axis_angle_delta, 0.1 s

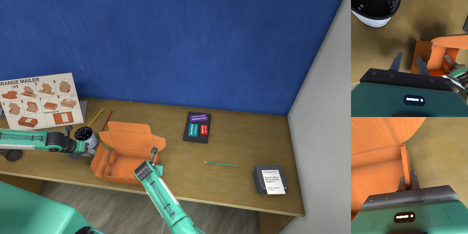R 576 -75 22, 55 10 -83, 18 -98 1, 9. L 519 233 92, 36 -36 -86, 16 -89 43, 41. Base. Camera 57 -398 1094, 61 23 -76, 32 -95 -4

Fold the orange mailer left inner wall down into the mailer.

right position: 0.1 0.0 -0.7; rotation: -0.01 -0.94 -0.33 1.4; gripper: 0.9
left position: 0.3 -1.4 -0.7; rotation: -0.98 -0.20 0.00 9.5; gripper: 5.6
base: 0.0 0.0 0.0
